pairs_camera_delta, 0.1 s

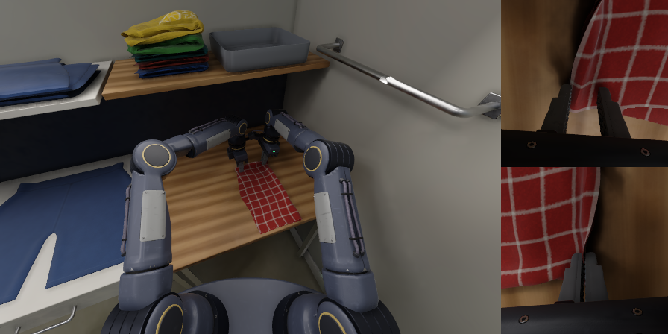R 60 -26 838, -18 72 67, -34 -69 64, 2. L -48 0 821, 4 68 73, 34 68 -65, 27. Base. Head 0 47. Camera 1382, 0 -68 -73

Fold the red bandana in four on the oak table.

R: position x=+0 y=+0 z=+0 grip=-1 | L: position x=+0 y=+3 z=+3 | base forward=+0 left=+0 turn_left=+0.0
